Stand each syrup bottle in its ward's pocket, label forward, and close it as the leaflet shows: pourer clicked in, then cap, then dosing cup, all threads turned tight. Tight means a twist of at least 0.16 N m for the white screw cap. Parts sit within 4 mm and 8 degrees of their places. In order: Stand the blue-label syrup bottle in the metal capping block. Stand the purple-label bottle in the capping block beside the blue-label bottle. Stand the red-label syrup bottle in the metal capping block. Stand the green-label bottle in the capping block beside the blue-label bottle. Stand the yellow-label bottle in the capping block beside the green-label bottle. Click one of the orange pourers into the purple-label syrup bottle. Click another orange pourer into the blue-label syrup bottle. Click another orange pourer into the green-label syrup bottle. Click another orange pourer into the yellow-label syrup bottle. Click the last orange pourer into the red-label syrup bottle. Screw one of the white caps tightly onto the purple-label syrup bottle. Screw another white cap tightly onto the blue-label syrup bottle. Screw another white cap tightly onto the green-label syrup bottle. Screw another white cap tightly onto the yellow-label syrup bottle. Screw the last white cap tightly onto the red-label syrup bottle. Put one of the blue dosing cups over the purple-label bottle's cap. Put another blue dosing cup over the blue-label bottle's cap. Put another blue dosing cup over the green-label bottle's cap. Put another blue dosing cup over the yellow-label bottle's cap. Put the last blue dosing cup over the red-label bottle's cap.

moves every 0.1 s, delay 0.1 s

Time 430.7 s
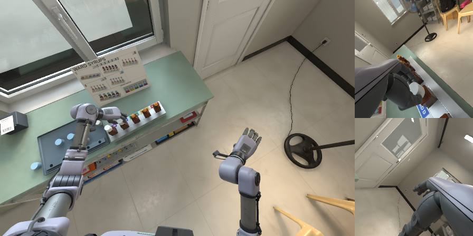C569 R579668286542585533549448570096t515488623i526605624m505606625r484606622l460602603e557646170 L410695322499600501404499473026t516474624i522433625m505432625r488458556l472461552e397637236

L500500500499553499500
L501500501499551499500
L502500501498532500500
hold
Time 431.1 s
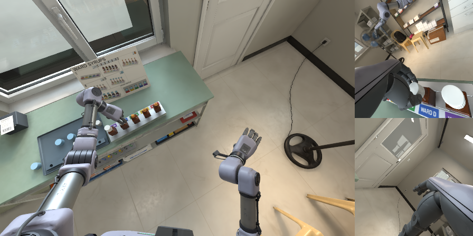C569 R579668286542585533549448570096t515488623i526605624m505606625r484606622l460602603e557646170 L410695322501600501410500543026t516474624i522433625m505432625r488458556l472461552e408633258

hold
hold
L500500500500499500500t500484496m500507498l500499499
L500500500500497500500t500493498i500504499m500503499
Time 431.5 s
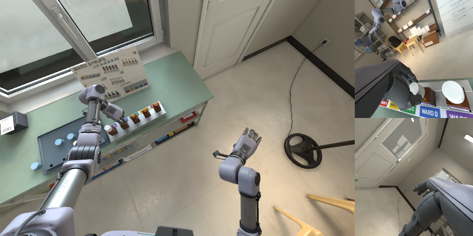C569 R579668286542585533549449570096t515488623i526605624m505606625r484606622l460602603e558646170 L410695322500600500412500548026t516474624i522433625m505432625r488458556l472461552e411631262

L500501500500496500500t500501500i500499500m500500499l500501500
L500501500500494500500m500499500l500501501
L500500500500484500500i500499500
L500500500500471500500t500501500i500499500m500499500
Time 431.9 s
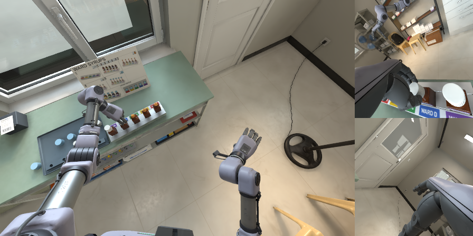C569 R579668286542585533549449570096t515488623i526605624m505606625r484606622l460602603e558646170 L410695322500600500408500540030t515476624i522432625m505431625r488458556l472461552e410632261

L500501499500459500500t500502500i500498500m500498500
L500501499500450500500t501504500i500496500m500497500
L501500499501445499500
L501500499501445499500t500501500r500501502l500501502
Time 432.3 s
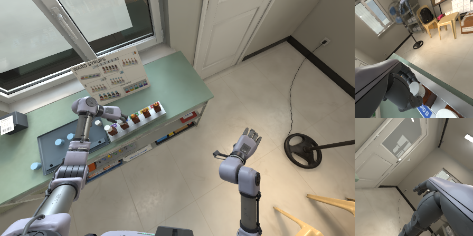C569 R579668286542585533549449570096t515488623i526605624m505606625r484606622l460602603e558646170 L410695322499600499402498479035t516479624i523428625m505428625r488458556l472461552e400636245

L501500500501444499500t499500500m500499500r500501505l500501504
L502500501502445500500t499500500r500502507l500501505
L502500500502445500500r500502506l500501505
L501500500501445500500r500501505
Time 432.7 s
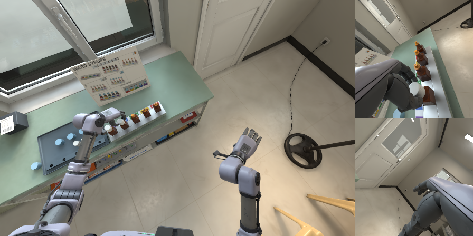C569 R579668286542585533549449570096t515488623i526605624m505606625r484606622l460602603e558646170 L410695322500600499448499415037t515479624i523427625m505427625r489459562l473462556e398641224

L501499501501445500500l500500502
L501499502501444501500r500500502l500500501
L501500501500445502500
L501500501500445502500
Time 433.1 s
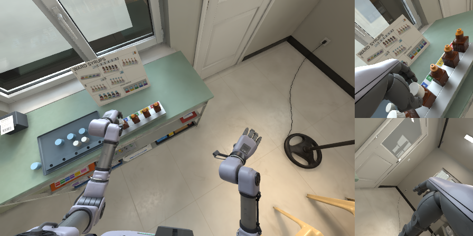C569 R579667286542585533549448570096t515488623i526605624m505606625r484606622l460602603e557646170 L410695322501600500525499403037t515479624i523427625m505427625r489460566l473462559e415649217

L500500501500444501500
L500500501500445501500
L500500501499445502500
L500499502499446502500
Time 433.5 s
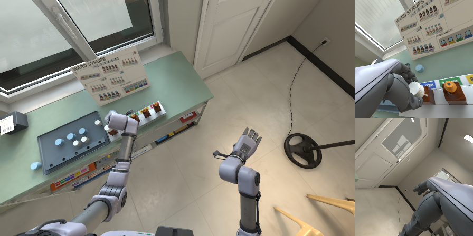C569 R579668286542585533549448570096t515488623i526605624m505606625r484606622l460602603e557646170 L410695322502600501587499451037t515479624i523427625m505427625r489460566l473462559e434651226

L500499501499445501500
L500499501499445501500
L500499500499444501500
L499498500499449500500
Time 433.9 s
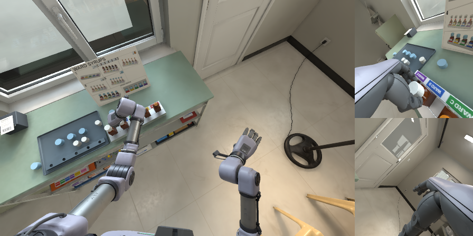C569 R579668286542585533549448570096t515488623i526605624m505606625r484606622l460602603e557646170 L410695323500600501596499528037t515479624i523427625m505427625r489460566l473462559e441646245

L499498500498467500500
hold
hold
hold
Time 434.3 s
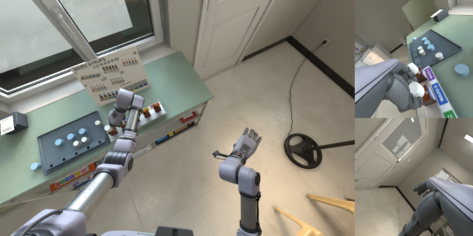C569 R579668286542585533549448570096t515488623i526605624m505606625r484606622l460602603e558646170 L410695323500600500578500563037t515479624i523427625m505427625r489460566l473462559e440640258

L500500500500502500500t500499500i500502500m500501500
L500500500500505500500t500495500i500505500m500504500
L500500500500510500500
L500500500500516500500t500496500i500505500m500504500
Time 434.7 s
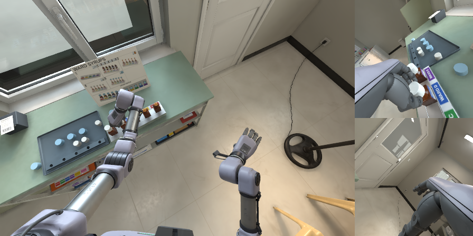C569 R579668286542585533549449570096t515488623i526605624m505606625r484606622l460602603e558646170 L410695322500600500581500559032t515477624i523430625m505429625r489460566l473462559e440640257

L501501500500530500500t500499500i500503500m500505500
L501501500500544500500i500501500m500501500
L501501499500550500500t500493499i500504499m500502499r500500499l500500499
L501501499501551500500t500486496i499507498m500504498r500500497l500500497
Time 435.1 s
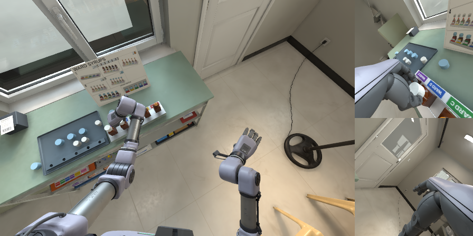C569 R579668286542585533549449570096t515488623i526605624m505606625r484606622l460602603e558646170 L410695323500600499599500513030t516476624i522431626m505432625r489460566l473462559e441645247

L501500499501551500500t501483496i499509498m500506498
L500500499501552500500m500506498r500500497
L500500500501551500500t501484496i499510498m500507498r500500497l500500498
L500500500501552500500i499511497m500508498l500500498
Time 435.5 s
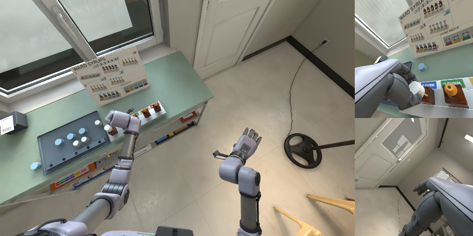C569 R579668286542585532549449570096t515488623i526605624m505606625r484606622l460602603e558646170 L410695322500600499582500442026t516473624i522432626m505432625r489460562l473462556e436651228

L500500500501553499500r500500497l500500498
L499500499501552499500i499510497r500499497l500499498
L500500499500552499500
L500500499500551499500
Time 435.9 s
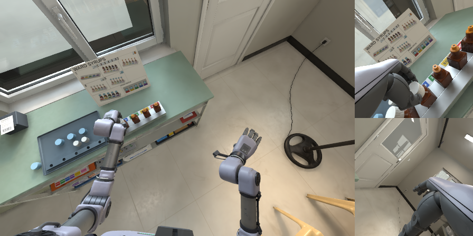C569 R579668286542585533549449570096t515488623i526605624m505606625r484606622l460602603e558646170 L410695322499600500519500402026t516473624i522432625m505433625r489460559l473462554e420650218

L500500500500552498500r500499498l500499498
L499500500500552498500
L499500500500552499500
L500500500500551499500t500484496r500499499l500499499
